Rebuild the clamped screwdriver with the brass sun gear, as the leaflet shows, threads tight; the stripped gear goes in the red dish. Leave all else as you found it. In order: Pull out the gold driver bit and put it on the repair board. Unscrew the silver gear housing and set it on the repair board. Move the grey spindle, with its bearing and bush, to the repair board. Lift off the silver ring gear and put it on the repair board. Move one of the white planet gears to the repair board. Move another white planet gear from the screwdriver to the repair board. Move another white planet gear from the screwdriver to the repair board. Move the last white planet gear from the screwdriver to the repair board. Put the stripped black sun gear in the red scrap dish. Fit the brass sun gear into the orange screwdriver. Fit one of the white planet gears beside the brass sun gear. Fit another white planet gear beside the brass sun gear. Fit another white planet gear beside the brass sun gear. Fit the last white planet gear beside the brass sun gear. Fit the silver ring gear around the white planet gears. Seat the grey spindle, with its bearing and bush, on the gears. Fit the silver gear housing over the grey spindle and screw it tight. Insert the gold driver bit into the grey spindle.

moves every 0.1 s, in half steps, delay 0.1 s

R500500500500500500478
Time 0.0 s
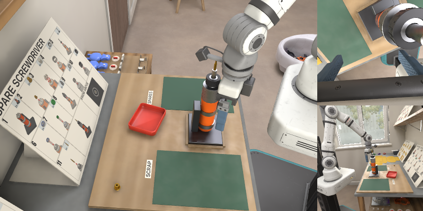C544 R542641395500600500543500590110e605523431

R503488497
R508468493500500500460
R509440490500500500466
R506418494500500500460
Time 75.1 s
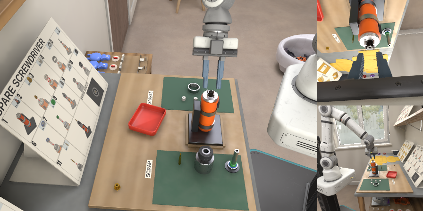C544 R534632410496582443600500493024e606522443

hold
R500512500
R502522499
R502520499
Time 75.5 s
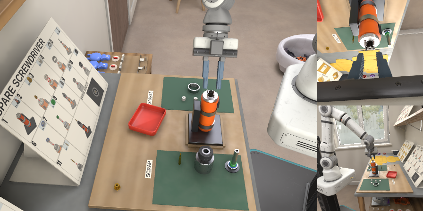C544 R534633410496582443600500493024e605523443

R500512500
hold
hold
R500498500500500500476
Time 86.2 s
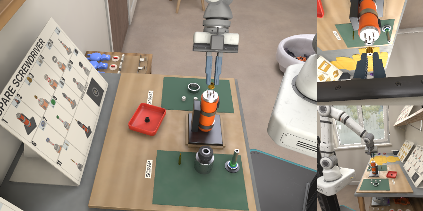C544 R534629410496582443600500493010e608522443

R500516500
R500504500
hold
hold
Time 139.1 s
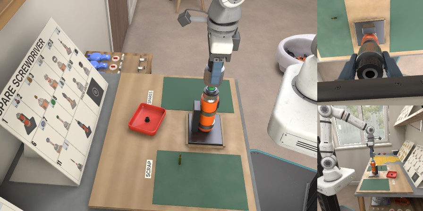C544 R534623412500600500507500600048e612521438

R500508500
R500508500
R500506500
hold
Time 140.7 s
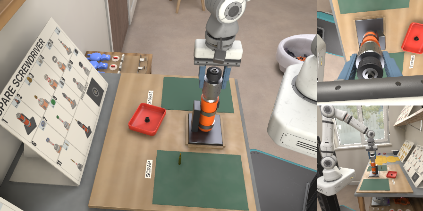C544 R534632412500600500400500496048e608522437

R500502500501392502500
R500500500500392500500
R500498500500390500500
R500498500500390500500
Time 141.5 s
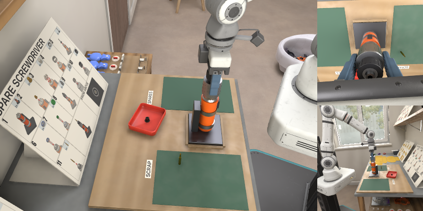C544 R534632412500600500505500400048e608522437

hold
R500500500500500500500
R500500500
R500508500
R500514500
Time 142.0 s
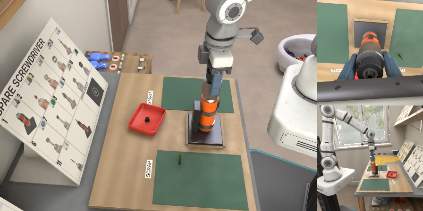C544 R534632412500600500509500400048e607522437

R500514500
R500510500500508500500
R500504500500548500500
R500502500500594500500
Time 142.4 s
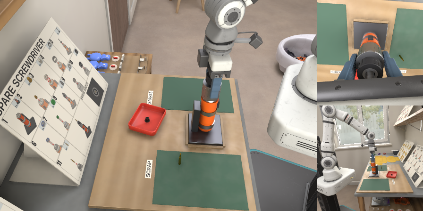C544 R534635412500600500506500400048e606523436

R498500501500614500500
R498500501500618500500
R500500500500618500500
R500500500500618500500
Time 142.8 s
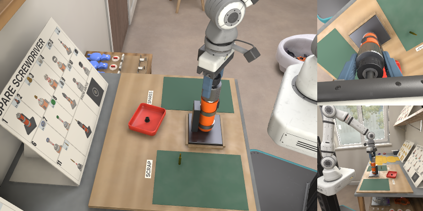C544 R534635412500600500434500425047e606523436

R500500500500618500500
R500500500500618500500
R500500500499618498500
R500500500499618498500
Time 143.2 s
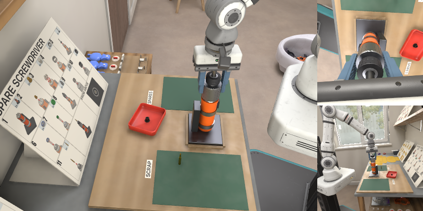C544 R534635412500600500400500504047e606523436

R500500500499618498500
R500500500499618498500
R500500500499618498500
R500500500499618498500
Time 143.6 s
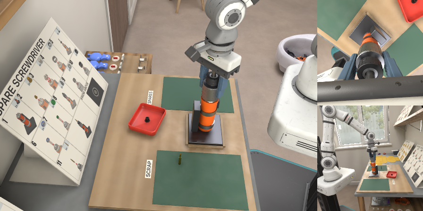C544 R534635412500600500441500581047e606523436

R500500500499618498500
R500500500499620498500
R500500500499620498500
R500500500500618500500
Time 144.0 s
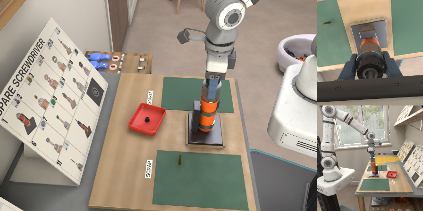C544 R534635412500600500526500596047e606523436

R500500500498618501500
R500500500498618501500
R500500500498618501500
R500500500498618501500
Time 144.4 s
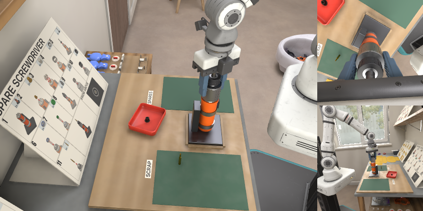C544 R534636412500600500592500540047e606523436

R500500500500618500500
R500500500500618500500
R500500500500618500500
R500502500500610500511
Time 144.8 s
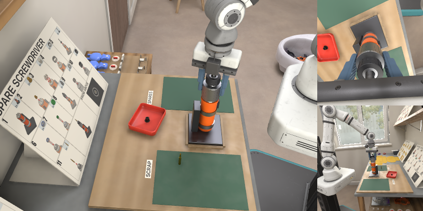C544 R534636412500600500588500453047e605523436

R500502500500568500500
R500500500500524500500
hold
R500500500
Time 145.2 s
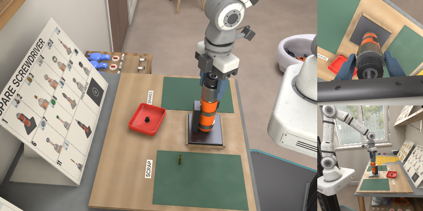C544 R534636412500600500552500415059e605523436

hold
hold
hold
R500498500500450500500
R499498498500400500500
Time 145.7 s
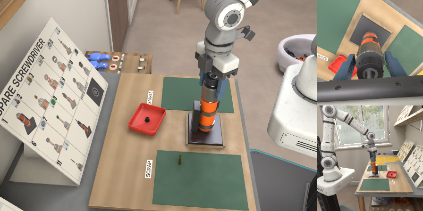C544 R534636412500600500553500415058e605523436

R499498498498384501500
R500498500498382501500
R501500502500382500500
R500500500500382500500
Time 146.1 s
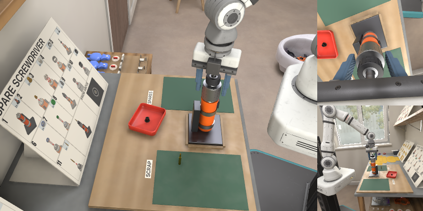C544 R534635412500600500598500480058e606523436

R500500500500382500500
R501500502500382500500
R501500502500382500500
R500500500500382500500
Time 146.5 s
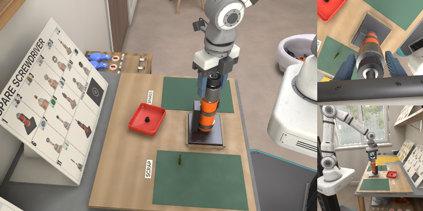C544 R534636412500600500577500564058e605523436

R500500500500382500500
R500500500500382500500
R500498500500382500500
R500498500500382500500
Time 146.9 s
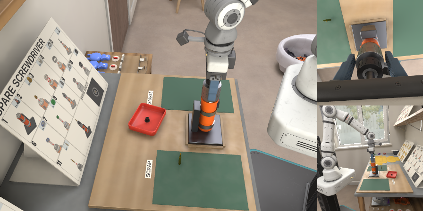C544 R534636412500600500498500600058e605523436

R500500500500382500500
R500500500500382500500
R500500500500382500500
R500500500498382501500
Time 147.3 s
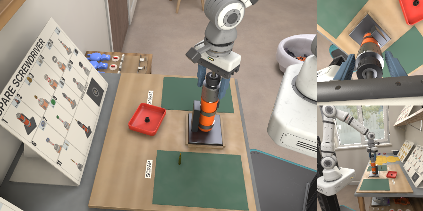C544 R534636412500600500421500561058e605523436

R500500500498382501500
R498500501500382500500
R500500500501382502500
R500500500501382502500
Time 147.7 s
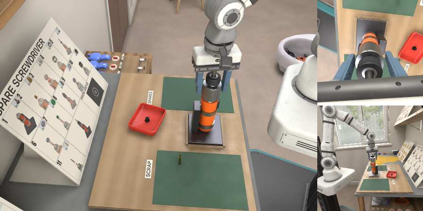C544 R533636412500600500403500476058e605523436

R500498500500382500500
R500498500500382500500
R500500500500382500500
R500500500500390500460
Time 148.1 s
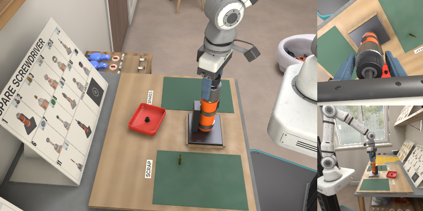C544 R533635412500600500458500409058e605523436

R499500498500432500460
R500500500500476500460
R500500500498496501460
R500500500498502501460
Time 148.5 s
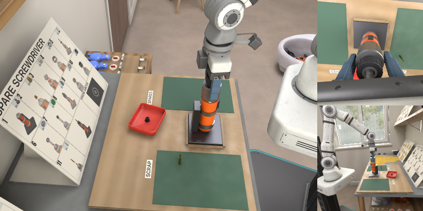C544 R533636412500600500510500400049e605523436

R500500500500502500490
R500500500500500500490
R500500500500500500490
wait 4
R500500500500550500500
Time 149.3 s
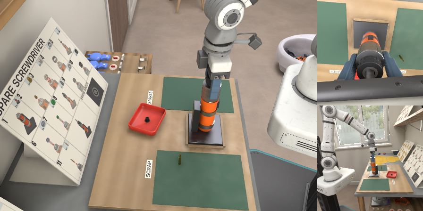C544 R533636412500600500509500400048e605523436

R500500500500600500500
R500500500500616500500
R500500500500618500500
R500500500500618500500
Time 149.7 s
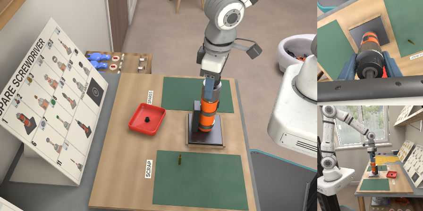C544 R533636412500600500452500412048e605523436

R499500498500618500500
R499500498500618500500
R499500498500618500500
R499500498500618500500
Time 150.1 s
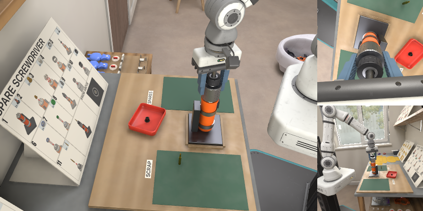C544 R534636412500600500402500482048e605523436

R499500498500618500500
R499500498500618500500
R497500499500618500500
R497500499500618500500
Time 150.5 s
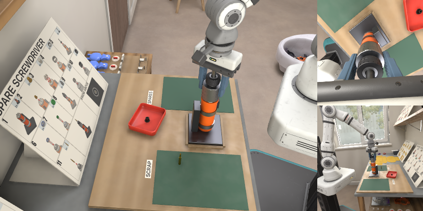C544 R534636412500600500425500566048e606523436

R497500499500618500500
R497500499500618500500
R496500499500618500500
R496500499500618500500
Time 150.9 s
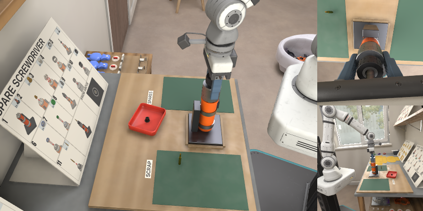C544 R534636412500600500504500600048e606523436

R496500501500618500500
R496500501500618500500
R496500501500618500500
R496500501500618500500
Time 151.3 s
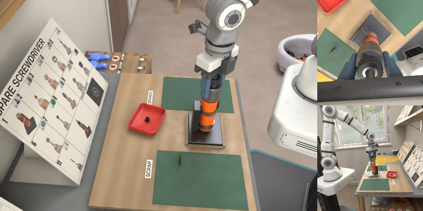C544 R534636412500600500580500559048e605523436

R498500501500618500500
R499500503500620500500
R499500503500618500500
R499500503500618500500
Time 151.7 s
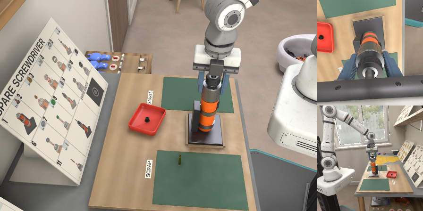C544 R534636412500600500597500474048e605523436

R499500503500610500511
R501500502500568500500
R501500502500524500500
hold
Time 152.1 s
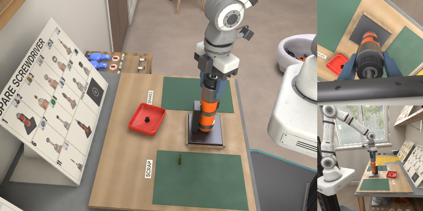C544 R533636412500600500554500416048e605523436

hold
hold
hold
hold
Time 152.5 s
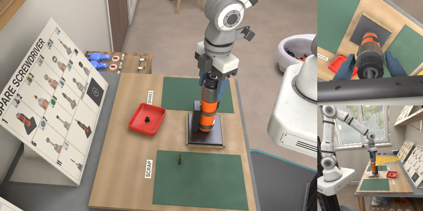C544 R534636412500600500553500415059e605523436

R500500500500450500500
R502500499500402500500
R502498499500384500500
R500498500500382500500
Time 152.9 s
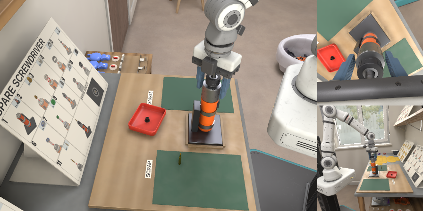C544 R534636412500600500586500448059e605523436

R500500500500382500500
R500500500500382500500
R502500499499382498500
R500500500499382498500
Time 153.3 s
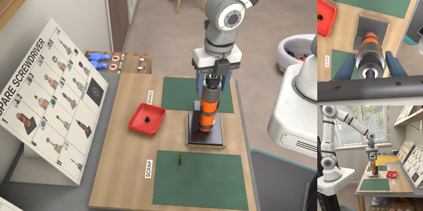C544 R534636412500600500594500535059e605523436

R500500500498382501500
R501500502498382501500
R501500502500382500500
R498500501500382500500
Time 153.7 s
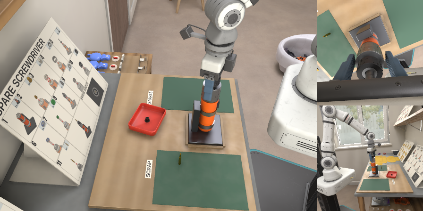C544 R534636412500600500531500595059e605523436

R500500500500382500500
R501498502501382502500
R500498500501382502500
R500500500500382500500
